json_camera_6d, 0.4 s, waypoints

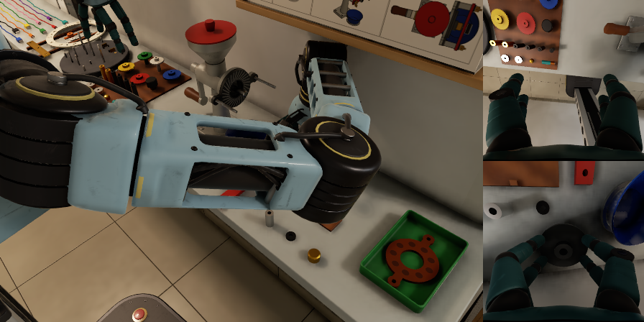R 133 -35 833, -4 63 78, -69 -58 43, 52, tips 19 -34 131, 19 34 131, -19 34 131, -19 -34 131. L -303 -286 876, 8 72 69, 76 40 -51, 112, tips 19 66 131, 19 -66 131, -19 -66 131, -19 66 131. Base. Camera 595, -8 -72 -69
{"right": {"position": [0.133, -0.035, 0.833], "rotation": [-0.720, 0.521, -0.459, -0.693, -0.578, 0.430], "gripper": 0.052, "thumb": [0.019, -0.034, 0.131], "index": [0.019, 0.034, 0.131], "middle": [-0.019, 0.034, 0.131], "ring": [-0.019, -0.034, 0.131]}, "left": {"position": [-0.303, -0.286, 0.876], "rotation": [0.644, -0.563, 0.518, 0.761, 0.400, -0.511], "gripper": 0.112, "thumb": [0.019, 0.066, 0.131], "index": [0.019, -0.066, 0.131], "middle": [-0.019, -0.066, 0.131], "ring": [-0.019, 0.066, 0.131]}, "base": [0.000, 0.000, 0.000]}

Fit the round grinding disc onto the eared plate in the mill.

{"right": {"position": [0.108, -0.064, 0.799], "rotation": [-0.719, 0.511, -0.470, -0.585, -0.811, 0.013], "gripper": 0.037, "thumb": [0.019, -0.018, 0.128], "index": [0.019, 0.009, 0.125], "middle": [-0.019, 0.009, 0.125], "ring": [-0.019, -0.009, 0.125]}, "left": {"position": [-0.303, -0.286, 0.877], "rotation": [0.643, -0.564, 0.518, 0.761, 0.400, -0.510], "gripper": 0.112, "thumb": [0.019, 0.066, 0.131], "index": [0.019, -0.066, 0.131], "middle": [-0.019, -0.066, 0.131], "ring": [-0.019, 0.066, 0.131]}, "base": [0.000, 0.000, 0.000]}
